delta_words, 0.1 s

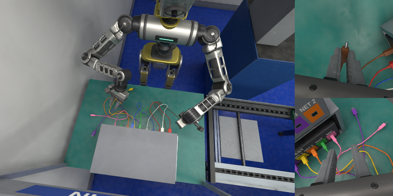R -168 777 239, -35 76 -54, -84 0 55, 27. L 252 847 158, 6 100 4, -81 7 -58, 11. Base. Camera 971, 4 94 35, 100 -4 0

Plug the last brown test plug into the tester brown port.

R right 0 L left 27 up 44 near 2 tipnear 1 cw 9 tipleft 1 close 11 B500500500
